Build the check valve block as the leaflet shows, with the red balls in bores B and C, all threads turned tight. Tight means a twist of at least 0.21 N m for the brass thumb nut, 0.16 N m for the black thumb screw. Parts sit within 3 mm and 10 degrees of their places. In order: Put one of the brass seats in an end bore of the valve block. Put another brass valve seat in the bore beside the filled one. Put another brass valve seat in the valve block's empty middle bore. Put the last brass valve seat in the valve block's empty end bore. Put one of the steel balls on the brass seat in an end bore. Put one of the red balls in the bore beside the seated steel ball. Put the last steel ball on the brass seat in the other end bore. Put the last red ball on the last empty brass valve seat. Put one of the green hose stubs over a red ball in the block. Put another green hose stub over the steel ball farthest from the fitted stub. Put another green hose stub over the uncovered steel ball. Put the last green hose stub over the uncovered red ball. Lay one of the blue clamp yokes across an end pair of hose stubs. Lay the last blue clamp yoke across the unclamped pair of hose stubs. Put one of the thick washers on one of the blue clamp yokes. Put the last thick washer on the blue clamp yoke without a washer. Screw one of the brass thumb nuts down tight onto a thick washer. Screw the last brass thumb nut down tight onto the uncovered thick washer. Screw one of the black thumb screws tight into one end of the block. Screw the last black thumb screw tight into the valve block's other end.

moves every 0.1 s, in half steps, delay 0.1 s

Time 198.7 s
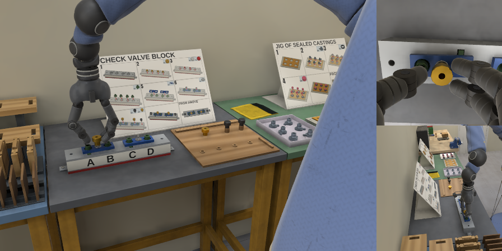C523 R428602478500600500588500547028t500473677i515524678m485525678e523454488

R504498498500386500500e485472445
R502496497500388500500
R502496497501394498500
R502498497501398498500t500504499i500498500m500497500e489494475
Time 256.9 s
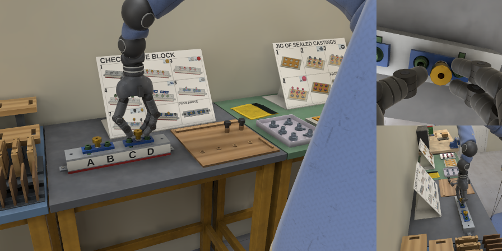C523 R457602490500600501580500559028t500474677i515524678m485525678e547456514

R500498496500396500500
R502498497500396500500e489472466
R501496498501398498500
R501496498501398498500t500508500i500493500m500494500
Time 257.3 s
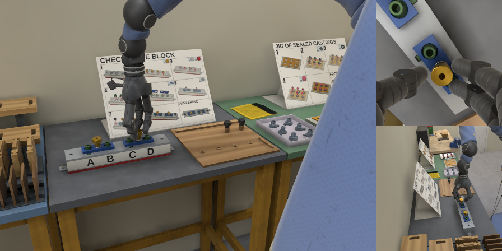C523 R458603490500600500517500599028t500474677i515524678m485525678e545449507

R501496498500398500500t500510500i500490500
R503498499500410500500t500505500i500495500m500494500e488478468
R503498499500448500500i500499500m500494500
Rt500505498i500497499m500497499
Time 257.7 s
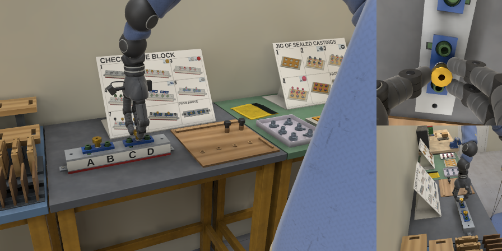C523 R458602490500600501448499585017t500480677i515519679m485520678e543442498

R501498498t500509497i500493498m500495498
Rt500510496i500492497m500495497
R500498496500512500500t500510497e499516518
R500498496500550500500t500510496m500495498
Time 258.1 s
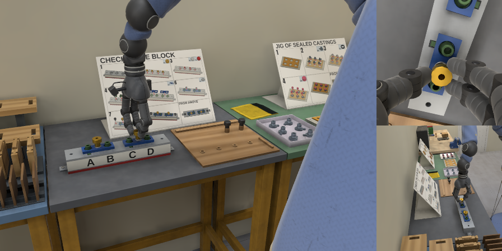C523 R458603490500600501441499581016t500480677i515519678m485518678e543442497

R499498497500586500500m500494498
R499496497500600500500t500510496i500492497
R499496497500604500500t500512496i500490497m500492498
R499498497502604501500t500512495
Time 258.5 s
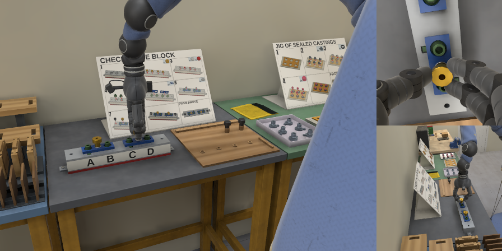C523 R458603490500600500489500599015t500481677i515519678m485518678e545447505

R499498497502602501500
R499496497501602503500t500513495e508538534
R501498498499604502500
R501498498500602500500
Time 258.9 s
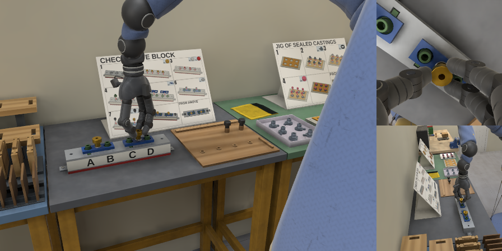C523 R457603490500600501561500579014t500481677i515518678m485517678e547455513

R503498499500602500500e503536527
R501498498500604500500
R504498498500602500500
R504498498502604501500e503538527
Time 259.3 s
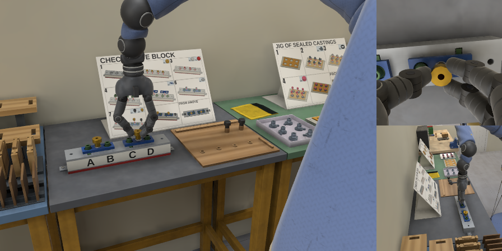C523 R457603491500600500599500516014t500480677i515517678m485517678e549462519

R504498498502602501500
R504498498500602500500e501536522
R504498498500604500500
R505498496500604500500e502536520
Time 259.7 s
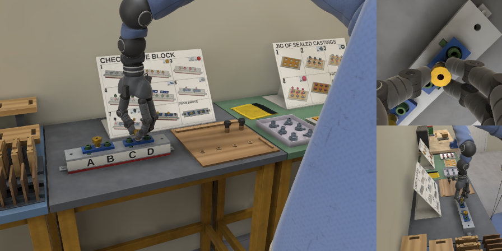C523 R457603491500600501583500444014t500480677i515517678m485516678e550469525

R505498496500602500500
R505498496500600500500
R505498496500598500500e502532517
R506498494500598500500
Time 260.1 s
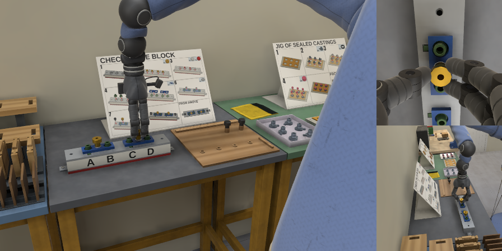C523 R457603491500600500514500401014t500480677i515517678m485516678e552478530

R506498494500598500500
R504498493500598500500e499534513
R504498493500598500500e499524509
R505498491500598500500
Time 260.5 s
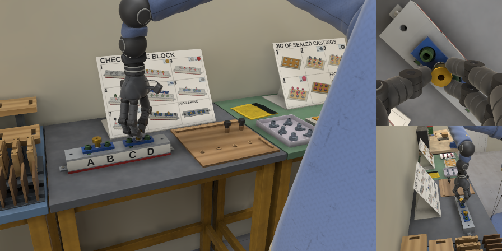C523 R458603491500600500452500412014t500480677i515517678m485517678e552483532

R503498490500598500500
R502498492500598500500e497530510
R502498492500598500500e496526507
R501498491502596501500t500509497i500494498m500495498e496528507
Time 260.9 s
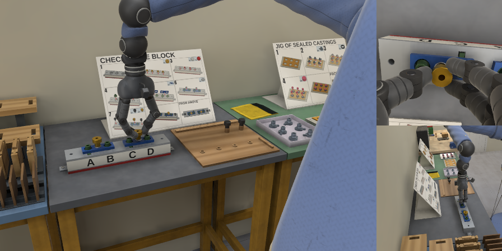C523 R458603491500600500403500475014t500481677i515518678m485518678e552489535

R501498491502598501500t500502499i500498499m500498499e498530508
R500498493500594500500t500499500i500501500m500501500e496528507
R500498493500566500500t500497500i500501500m500502500
R500500496500528500500t500496500i500503500m500503500
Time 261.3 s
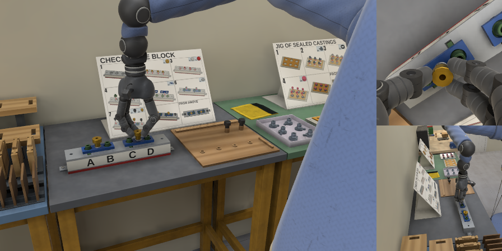C523 R458603491500600501407500536016t500481677i515519678m485520678e552493536

R500500496t500495500i500504500m500503500
Rt500495500i500505500m500504500
Rt500497500i500505500
R499496497500478500500i500502500m500502500e499470490
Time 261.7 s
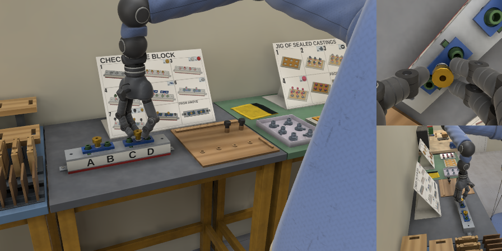C523 R458603490500600501412500547025t500475677i515523678m485523679e552494536

R499496497500442500500e498446480
R501496498500416500500
R501498498500406500500e501476491
R499498502500402500500
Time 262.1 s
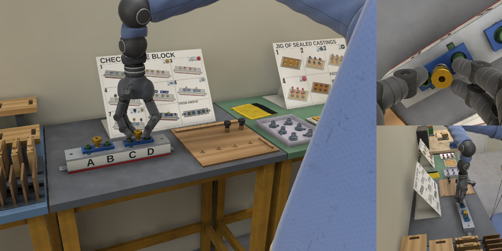C523 R458603490500600501400500504029t500474677i515525678m485525679e552485533

R499496502501402498500e497474489
R500496500501402498500
R499496497501402498500m500499500e496474486
R499498497500402500500
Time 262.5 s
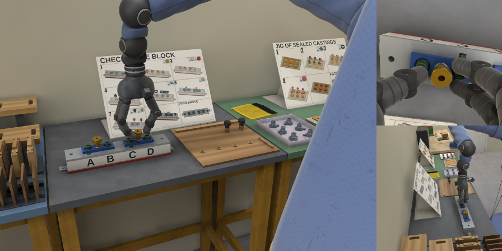C523 R458603491500600501417500444029t500474677i515525678m485525679e552480531

R498496499500402500500
R498498499501408498500
R498496496501412498500
R498496496501410498500
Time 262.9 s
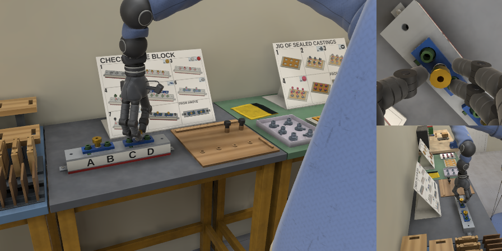C523 R458603491500600501473501404028t500474677i515525678m485524679e551475528

R499498497500402500500
R499498497500398500500
R499496497501398498500e493472480
R499496495501398498500
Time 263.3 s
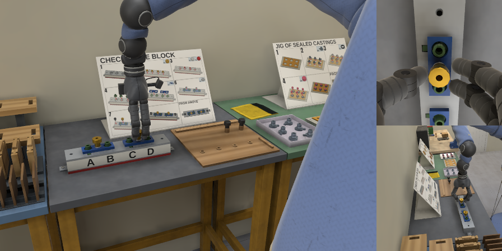C523 R458603491500600501542501409028t500474677i515525678m485524679e551471526

R499496495501398498500e491470476
R499498497500396500500
R499498497500398500500e492470477
R502498497501398498500
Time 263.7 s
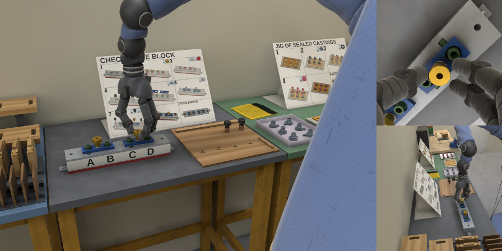C523 R457603491500600501593500463028t500474677i515525678m485524679e549464520

R500496496501398498500
R500496496498396499500e491470472
R500498496498396499500
R502496497500398500500
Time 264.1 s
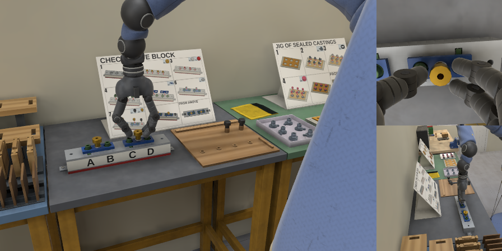C523 R457603490500600500593500537028t500474677i515525678m485524679e547456514

R503498495501398498500
R502496497501398498500e489470464
R502498497500398500500
R501496498500396500500
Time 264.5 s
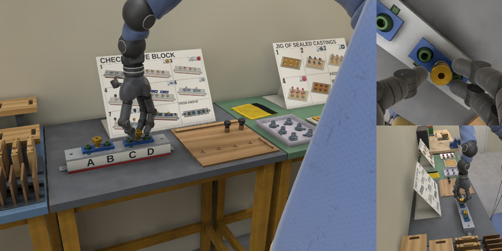C523 R458603490501600501543499590028t500474677i515525678m485524679e545449507

R503496499501398498500t500505500i500495500m500494500e485474462
R501496498501398498500t500506500i500494500
R502498497500400500500i500494500m500493500
R501498498500430500500t500506500i500494500m500494500
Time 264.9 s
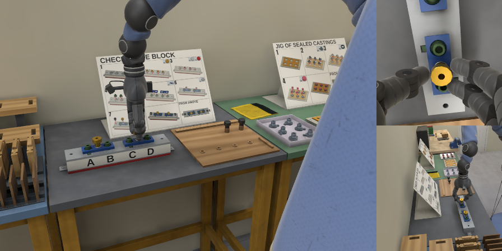C523 R458603490500600501469499595021t500478677i515522679m485521679e543443498

R501498498t500502499i500498499m500498499
Rt500506498i500495498m500495498
R499498497500500500500t500509496i500493497m500493497
hold
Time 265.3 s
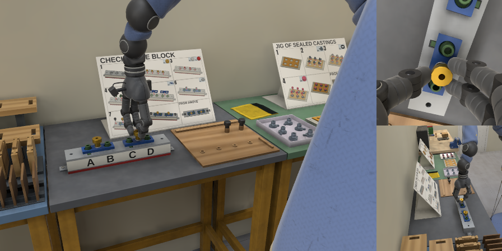C523 R458603490500600501441499581017t500480677i515520679m485518679e542441495

R500496496500502500500t500509497i500493498
R500496496500534500500
R499496497500574500500e508534546
R498498496499598502500t500509496i500492497m500492497
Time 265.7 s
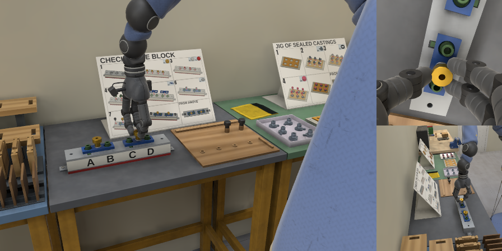C523 R458603490500600501455499589015t500481677i515519678m485518678e543443499

R499498497499604502500t500511496i500491497m500491497
R499496497500602500500t500512495m500490496e506536538
R499496497502604501500i500491497m500491497
R499498497502604501500
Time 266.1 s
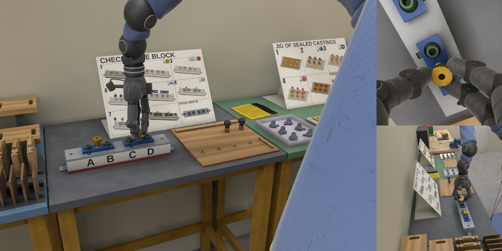C523 R458603490500600500519500598014t500481677i515519678m485517678e545449507

R501496498499604502500e506538533
R501496498499602502500
R501496498500602500500
R501498498500604500500
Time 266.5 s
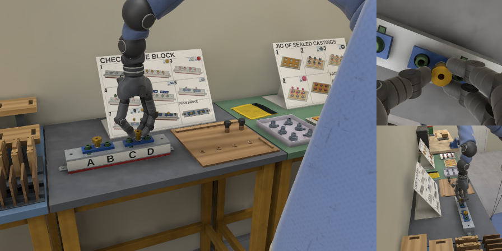C523 R457603490500600500581500558014t500480677i515518678m485516678e547456514

R503498499500602500500e503536527
R503498499500602500500
R504496498502602501500
R504498498502604501500e502536524
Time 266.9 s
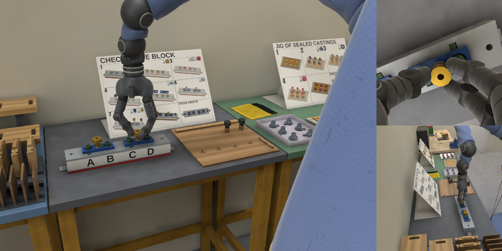C523 R457603491500600500599500486014t500480677i515517678m485516678e549463520

R504498498500604500500
R504498498500602500500m500494498
R504498498500602500500e504536521
R505498496500604500500
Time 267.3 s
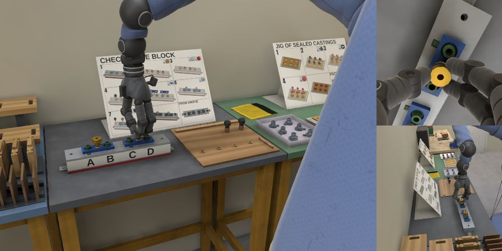C523 R457603491500600501562501422014t500480677i515517678m485516678e550471526

R505498496500602500500e502532517
R505498496500600500500
R506498494500600500500
R506498494500598500500e503532515
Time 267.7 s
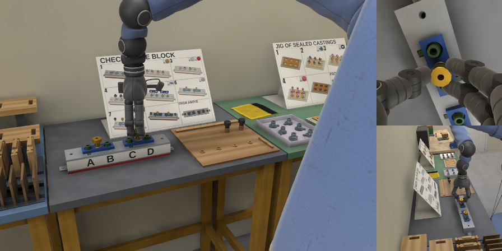C523 R457603491500600501492501400014t500480677i515517678m485516678e551477529

R506498494500598500500e500528512
R505498491500598500500e498528511
R503498490500598500500e499532513
R502498492500598500500e499534513
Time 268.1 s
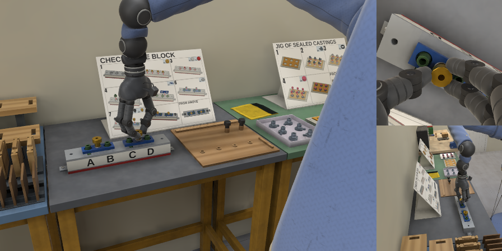C523 R458603491500600501428500431014t500480676i515517678m485517678e552483532

R502498492500596500500m500491497e498532511
R502498492500598500500t500511496i500493497m500492497e498532511
R501498491500598500500t500504499i500497499m500497499e498526508
R501498491500598500500t500499500i500499500m500501500e498526508
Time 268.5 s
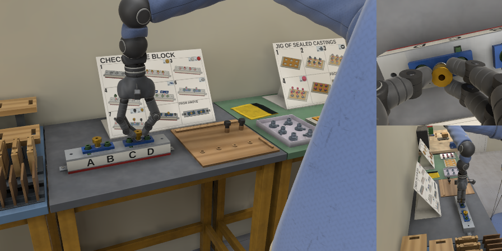C523 R458603491500600501400500496014t500481676i515518678m485517678e552489535

R501498491500576500500t500497500i500501500m500502500
R501498494500538500500t500496500i500503500m500502500
Rt500495500i500504500m500502500
Ri500505499m500505499
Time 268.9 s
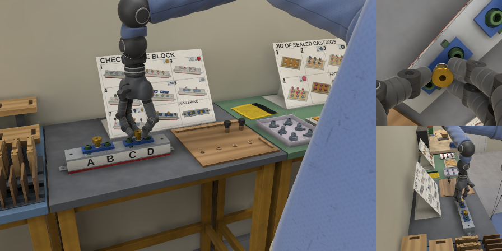C523 R458603490500600500412500547021t500478677i515521678m485521679e552492536

Ri500505500
R499498497500484500500t500499500i500503500
R499498497500448500500t500499500i500501500m500501500
R499498497500416500500m500499500e500480493
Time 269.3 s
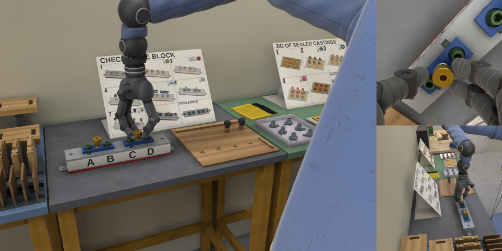C523 R458603490500600500410500543028t500475677i515525678m485525678e552492536

R498498499500404500500i500499500m500499500
R500496500501402498500
R501498498501402498500e498478492
R500496500500402500500
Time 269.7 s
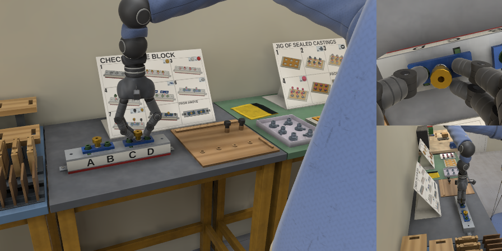C523 R458603491500600501404500471028t500474677i515525678m485525678e552486533

R498496499500400500500e499476490
R500498500501402498500
R498496499501402498500e495474485
R499498497500404500500
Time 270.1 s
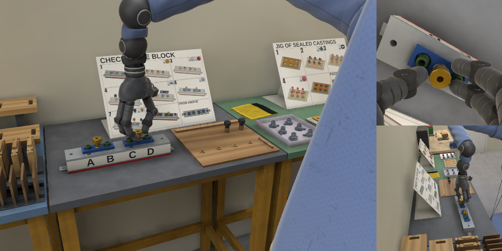C523 R458603491500600501449501414028t500474677i515524678m485525678e551480531

R498496496500402500500e496476486
R499496497500400500500
R499496497501398498500e492472482
R498498496501398498500
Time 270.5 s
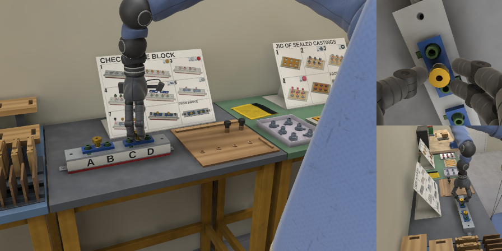C523 R458603491500600500519500402028t500474677i515524678m485525678e551474527

R498498496501398498500e492472482
R499498497500396500500
R499496497500396500500e496468479
R499496497500398500500
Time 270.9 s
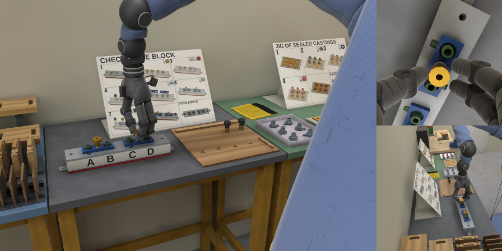C523 R457603491500600501575500434028t500474677i515524678m485525678e550469524

R499496495501398498500
R500498496501398498500e489470475
R500498496500398500500
R502496497500398500500
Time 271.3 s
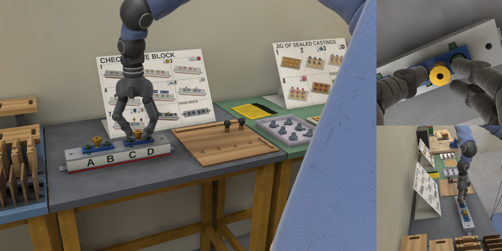C523 R457603490500600501600500504028t500474677i515524678m485525678e548462519

R503496495501396498500e491470472
R500496496501398498500
R500496496499398497500e489470466
R502498497498398499500
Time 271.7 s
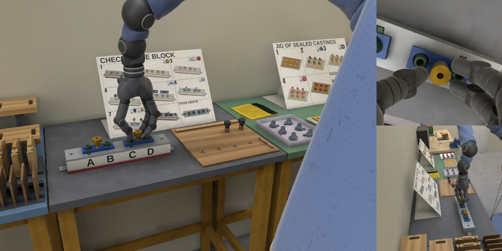C523 R457603490500600501570499571028t500474677i515524678m485525678e546455513

R501496498500396500500
R503498499500398500500e488472465
R501498498501398498500t500506500i500495500m500494500
R502496497501398498500t500510500m500490500
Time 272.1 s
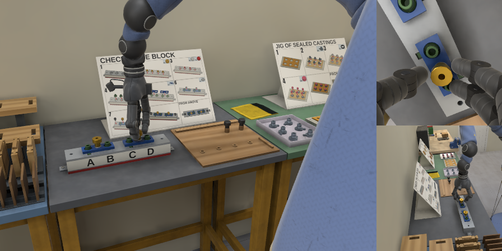C523 R458603490500600500502500600028t500474677i515524678m485525678e545448505

R502496497500404500500t500505500i500495500m500495500
R503498499500440500500t500505500i500495500m500499500
R501498498500478500500t500503499i500499499m500498499
Rt500507497i500496498m500494498
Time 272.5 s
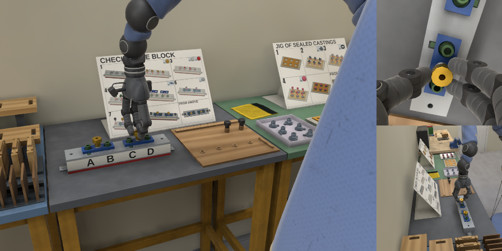C523 R458603490500600501442499582017t500480677i515520678m485519678e543443498

Rt500509496i500494497m500492497
R499498497500508500500i500494498m500493498
R499498497500544500500e506530538
R498498496500582500500e524578595
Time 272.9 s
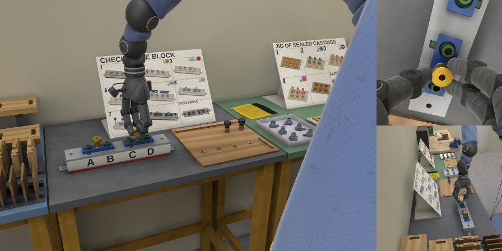C523 R458603490500600501443500582015t500481676i515519677m485518678e543443498

R499498497499600502500t500509497m500493498e530606616
R498498499499602502500t500510496i500493498m500491497
R499498497502602501500t500511496i500492498m500491497
R499496495503602499500t500512495
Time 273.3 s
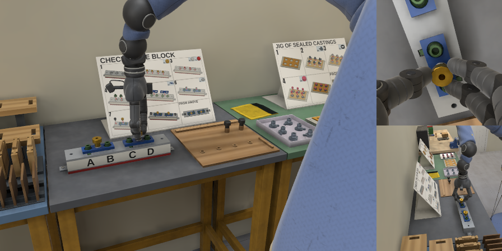C523 R458603490500600500505500600015t500481677i515519677m485518678e548458516

R499498497500604500500
R501498498500602500500
R503498499500602500500
R501498498502602501500e501538522
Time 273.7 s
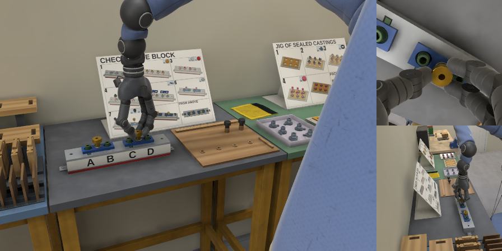C523 R457603490500600500572500570014t500481676i515518678m485517678e549466522

R503498499502602501500
R504498498500602500500e502532517
R504498498500598500500
R504498498500594500500e499526513
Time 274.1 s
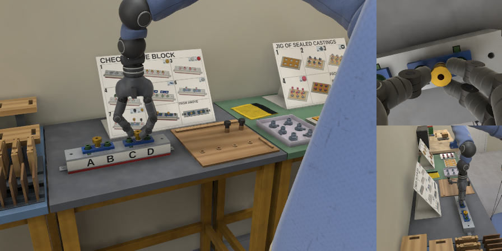C523 R457603491500600500600500503014t500480677i515517678m485516678e550473527

R504498498500592500500e499514506
R504498498500596500500
R505498496500596500500
R505498496500588500500i500495498m500494498e503530515
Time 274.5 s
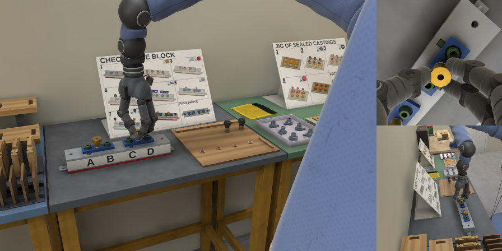C523 R457603491500600500578500438014t500480677i515517678m485516678e551477529

R505498496500580500500
R505498496502576501500
R505498496500574500500e499516506
R506498494500572500500e495488493
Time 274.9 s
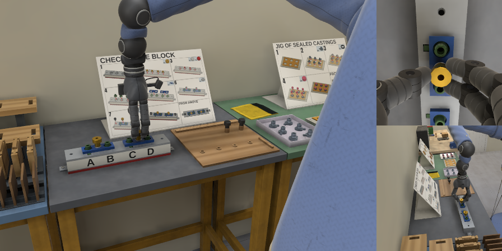C523 R457603491499600501528501404014t500480677i515517677m485517678e552483532

R506498494500572500500e497490494
R504498493500572500500e499506502
R506498494500572500500e500518507
R504498493500574500500e497504501
